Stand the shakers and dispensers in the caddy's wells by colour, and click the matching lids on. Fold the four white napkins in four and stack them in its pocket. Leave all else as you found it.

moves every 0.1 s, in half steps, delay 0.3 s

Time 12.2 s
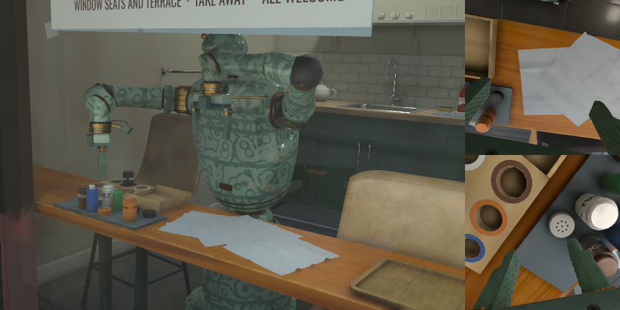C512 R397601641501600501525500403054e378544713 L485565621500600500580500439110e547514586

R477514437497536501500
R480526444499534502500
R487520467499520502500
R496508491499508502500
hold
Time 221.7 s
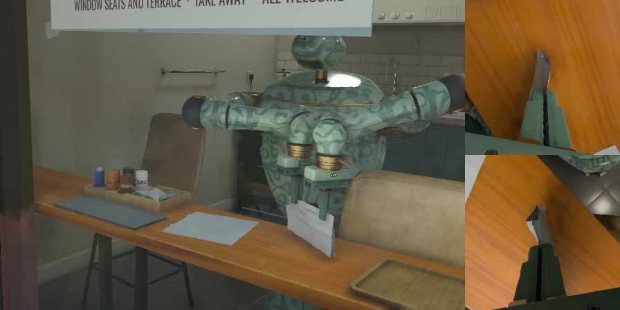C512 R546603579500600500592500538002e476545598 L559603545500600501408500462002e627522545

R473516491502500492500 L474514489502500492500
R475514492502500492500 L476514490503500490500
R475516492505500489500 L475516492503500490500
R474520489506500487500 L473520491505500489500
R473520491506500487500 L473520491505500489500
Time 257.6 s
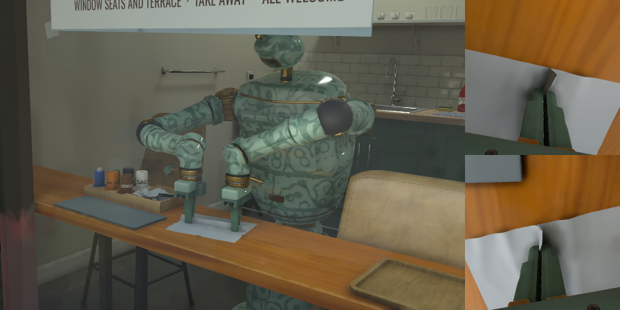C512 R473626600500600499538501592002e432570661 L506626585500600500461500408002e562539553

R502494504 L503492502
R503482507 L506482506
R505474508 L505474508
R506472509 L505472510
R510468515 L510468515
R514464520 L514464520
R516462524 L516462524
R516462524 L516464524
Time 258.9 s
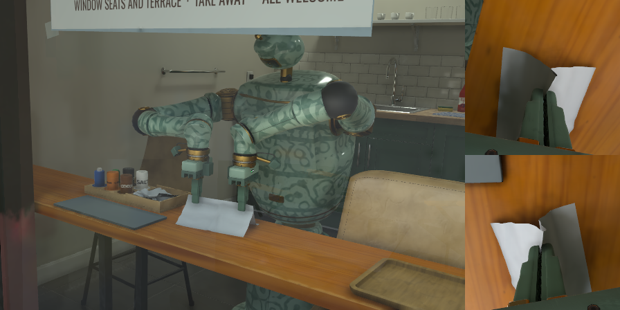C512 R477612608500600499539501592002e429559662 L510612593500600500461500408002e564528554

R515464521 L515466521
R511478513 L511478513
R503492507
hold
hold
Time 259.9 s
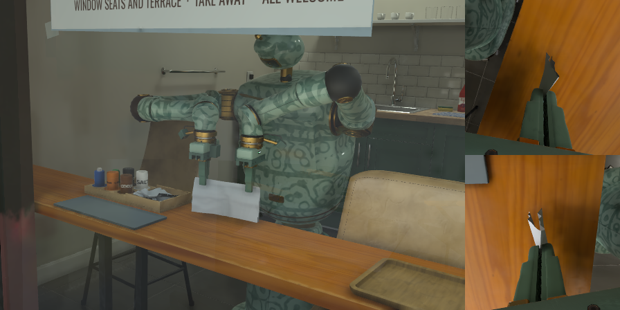C512 R482601615500600500539500592002e427549663 L514601599500600500461500408002e566519557

L501498503
hold
hold
hold
L500500500
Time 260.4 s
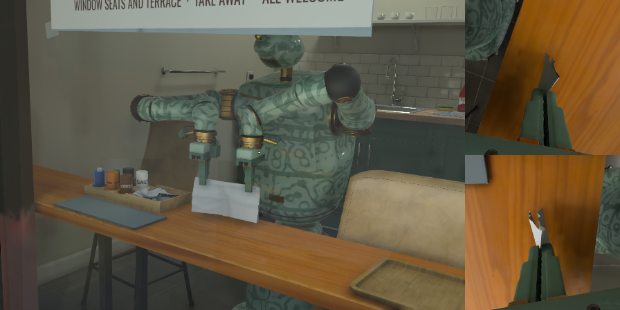C512 R482601615500600500539500592002e427549663 L514601600500600500461500408002e566519557

hold
hold
hold
hold
hold
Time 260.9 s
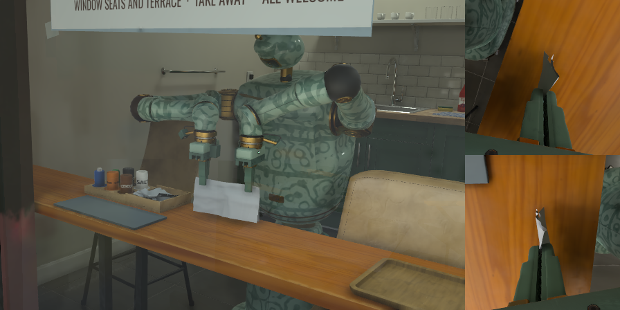C512 R482601615500600500539500592002e427549663 L514601600500600500461500408002e566519557

hold
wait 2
R499506495 L499506495
R496512488e502520497 L496514488
R493516484 L495516485
R493518484 L493516484500498500500
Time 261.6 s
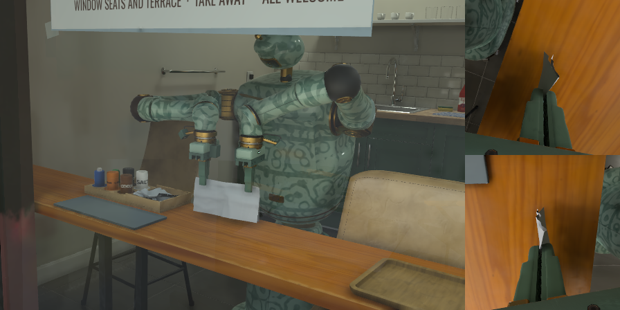C512 R482601615500600500539500592002e427549663 L514601600500600500461500408002e566519557

R493516481503500499500 L493514481504498498500
R492514479507500497500 L490514478507500497500
R491514476508500495500 L488514477507500497500
R489514475508500495500 L488514477508500498500
R490516478509500496500 L489514475509500496500
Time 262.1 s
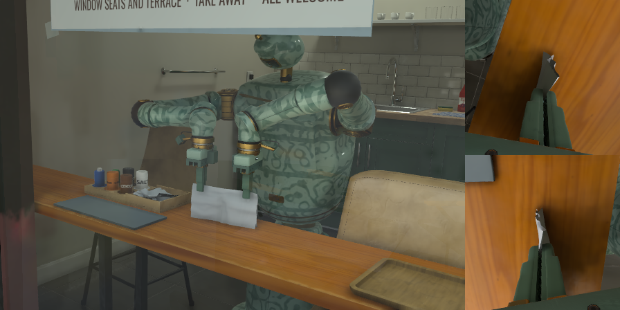C512 R480605611500600501539499592002e428554661 L513605596501600501462502408002e566523555

R491518476512500496500 L489518475512500496500
R491520476512500496500 L488520477512500496500
R489520475510500495500 L488518477512500496500
R490518478511500493500 L490518478512500496500
R491518480513500494500 L490520478515500495500
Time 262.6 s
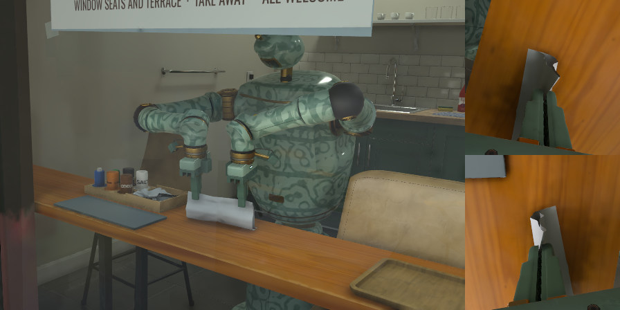C512 R477610604504599511538488592002e431557656 L510610589505599511462512408002e568530553

R493520481515500495500 L490520478515500495500
R494520480515500495500 L492518479513500494500
R493518481513500494500 L492516483513500494500
R493516484513500494500 L492516486515500495500
R495514485516500493500 L492516486515500495500
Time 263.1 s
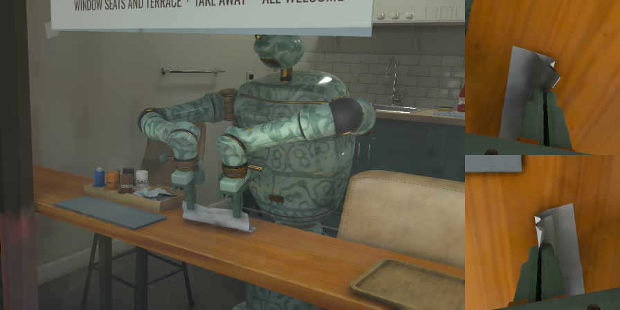C512 R474615597510597523537475589002e436559650 L507615582510597524463526411002e567539551

R495514485516500493500 L495514485513500494500
R496514488513500494500 L496512488513500494500
R496512491510500495500 L495512490513500494500
R496510491512500496500 L496512491512500496500
R498510492512500496500 L496508491512500496500e486512508
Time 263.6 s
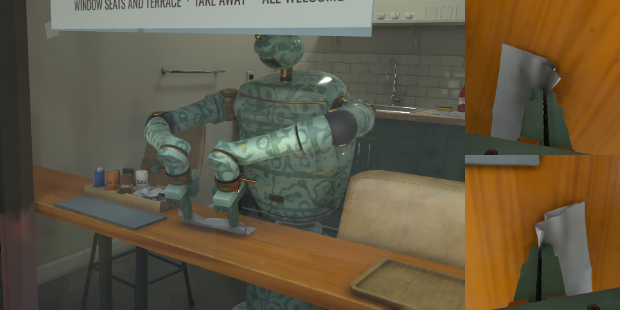C512 R472620592516591537535460584002e444561642 L505620578515592536465539415002e565546552

R500506496 L499504495
hold
hold
R500498500
hold
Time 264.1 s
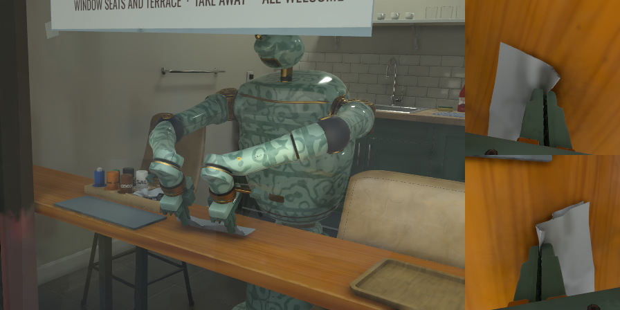C512 R472623590519587546534450580002e452563636 L504623575519587546466550420002e561550554

hold
hold
hold
R501498503
hold
hold
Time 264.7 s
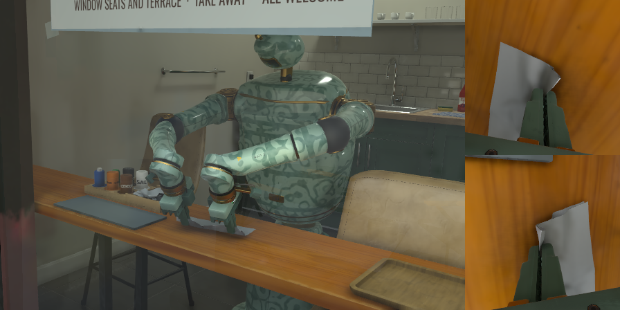C512 R471623590519587546534450580002e452563636 L504623575519587546466550420002e561550554

hold
R500498500500500500520 L500498500500500500520
R498496499496500502522 L498498499497500501522
R499492495491500504500 L497494493491500504500
R496488491488500504500 L496490491488500504500
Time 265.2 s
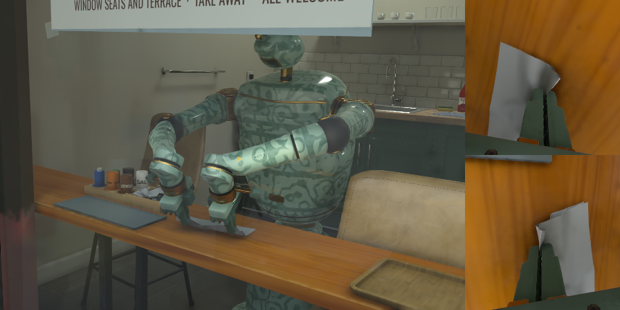C512 R471623590519587546534450580019e451562636 L504622575519587546466550420010e561550554

R495488490488500504500 L496488491488500504500
R495486490487500506510 L497486489487500506510
R495470485478500510500 L495470485478500510500
R493454484471500513503 L496454484471500513503
R497454493473506514500 L507452492471500513500
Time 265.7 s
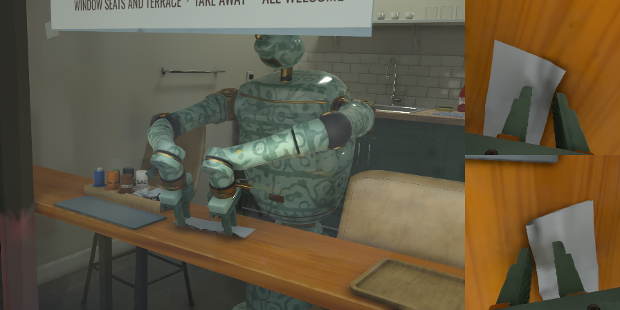C512 R470621588516591538535459584034e449561638 L503621573516591538465541416034e562547553

R503466507477510512500 L519462504476500509500
R505470510479512511503 L525468506479500508503
R504470509479512511505 L525468506479500508505
R505470510480512509500 L525468508480500509500
R505472510483514508500 L528466508481500507510
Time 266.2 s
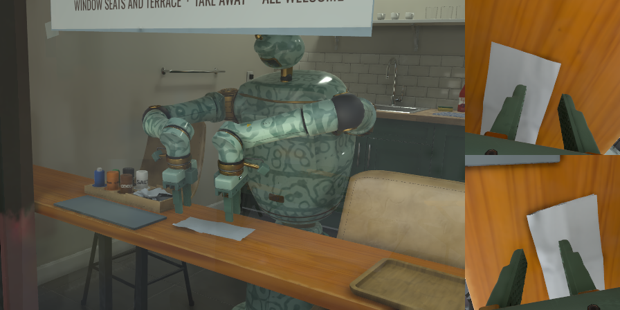C512 R470611586506599515542484589040e440556645 L504610571506599515462517409040e568536552

R509482508489522507500 L538466507488496504500
R514494504496530502500 L549466504496492500509
R518498501500534500500 L556466501501490498500
R518500501500534500500e505496491 L555466503501492498510e555468503
R518500501500534500500 L556466504501492498500
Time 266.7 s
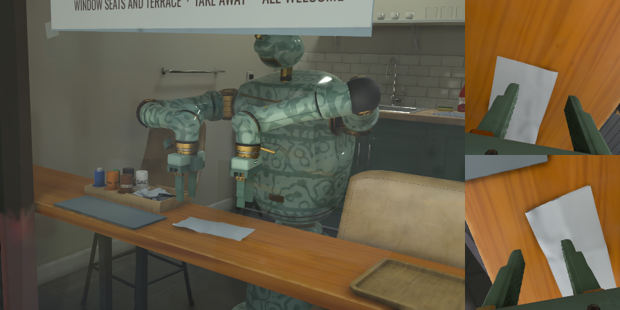C512 R472605589500600500557501582042e434552651 L513602572499600500464500407061e577526551

R518498501500534500500 L555466505501490498510
R518498501500534500500 L555466503501490498500
R518500501500534500500 L556464504501490498509
R518500501500534500500 L556464504501490498500
R518498501500534500503 L552468503499492497500
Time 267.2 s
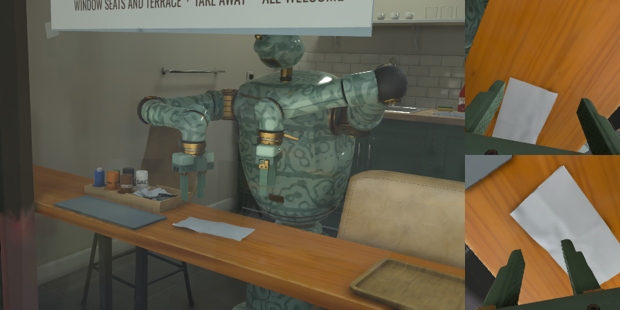C512 R476605589500600500580501559042e435550650 L527592573499600500472500404081e592518552

R518498501500534500500 L531480503
R517498503500534500500 L511492502501498498500
R517498503501534498500
R518498501501534498500
R520500502500534500500
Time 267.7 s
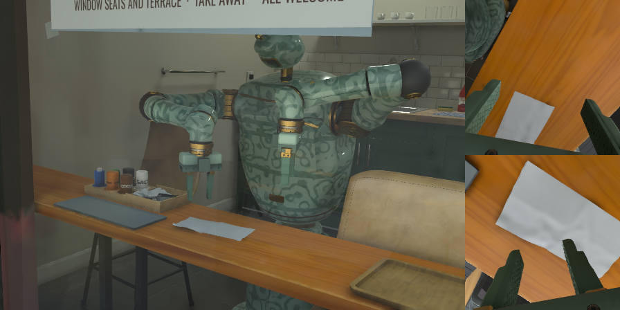C512 R481605589499600500595501531045e437546648 L539585574500600500478500402090e606515554

R518498501499534502500 L502500501
R518498501500534500500
R518498501500534500500
R517500503500534500500
R517500503500534500500
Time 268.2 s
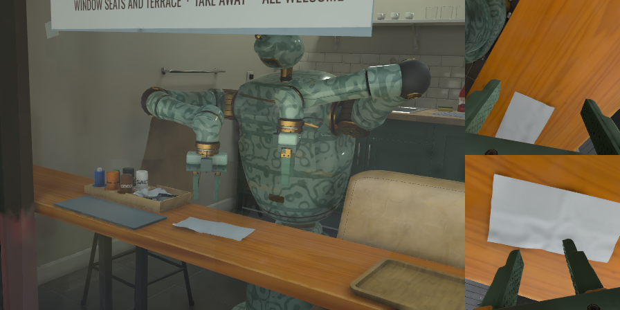C512 R485605589499600500600501498045e439542646 L539585574500600500478500402090e606515554

R518498501500534500500e506496494
R516498500500530500500e506498494
R511500502500518500500e505494496
hold
hold
